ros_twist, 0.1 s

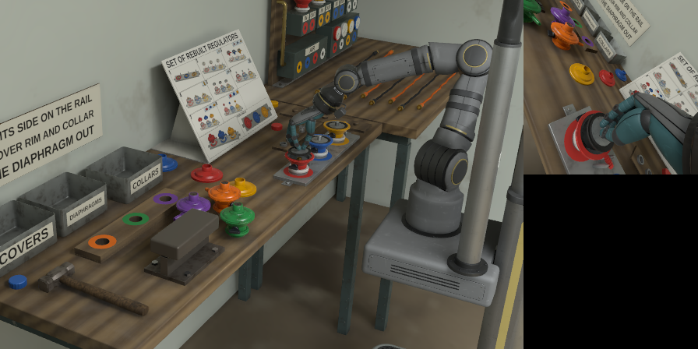R 431 -23 85, 0 0 -100, 95 31 0, 1, tips 12 32 104, 20 43 105, 5 50 105. Base. Camera -240 1667 850, 38 -82 -42, -90 -44 4

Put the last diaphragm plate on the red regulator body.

twist: {linear: {x: -0.002, y: 0.005, z: -0.031}, angular: {x: 0.00, y: 0.00, z: 0.00}}
gripper: {position: 0.000}
thumb: {thumb_x: 0.000, thumb_y: 0.000, thumb_z: 0.000}
index: {index_x: 0.000, index_y: 0.000, index_z: 0.000}
middle: {middle_x: 0.000, middle_y: 0.000, middle_z: 0.000}
cmd_vel: {linear: {x: 0.000, y: 0.000}, angular: {z: 0.00}}
